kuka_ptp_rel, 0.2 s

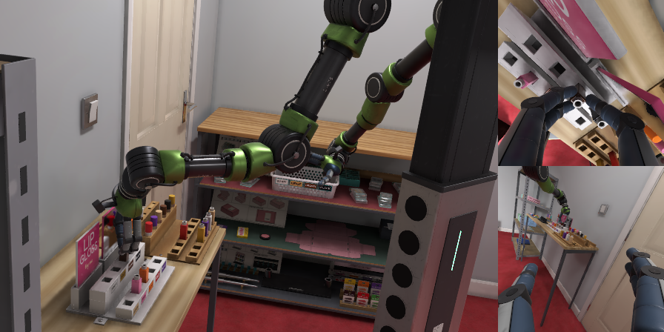R joints 11 40 1 40 -107 -84, 469 -91 113, -3 100 1, 90 2 43, 126, tips 0 -75 146, 12 74 147, -12 74 147. L joints 79 18 73 42 -85 95, 254 713 91, 4 3 -100, 100 -6 4, 12, tips 0 15 145, 12 -14 147, -12 -14 146. Torso joints 800. Base. Camera -835 1248 705, 74 -60 -31, -61 -79 10

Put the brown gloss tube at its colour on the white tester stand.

R: PTP_REL {A1 -0.01, A2 0.03, A3 -0.07, A4 0.00, A5 0.03, A6 -0.02}
L: GRIP(17.3)
L: SET_thumb({thumb_x 0.0, thumb_y 5.7, thumb_z 1.1})
L: SET_index({index_x 0.0, index_y -5.2, index_z 0.9})
L: SET_middle({middle_x 0.0, middle_y -5.1, middle_z 0.8})
